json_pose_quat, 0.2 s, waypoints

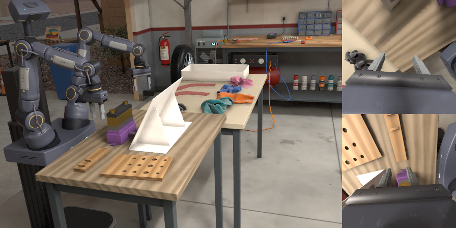R 415 -155 192, 0 0 -100, -99 16 0, 40. L 398 376 181, 0 0 -100, -71 -71 0, 74. Base. Camera 1300 -1497 723, -34 88 -33, 94 34 -6
{"right": {"position": [0.415, -0.155, 0.192], "rotation": [0.001, -0.649, 0.761, 0.002], "gripper": 0.040}, "left": {"position": [0.398, 0.376, 0.181], "rotation": [0.001, 0.924, -0.382, 0.002], "gripper": 0.074}, "base": [0.000, 0.000, 0.000]}

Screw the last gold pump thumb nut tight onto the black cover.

{"done": true}
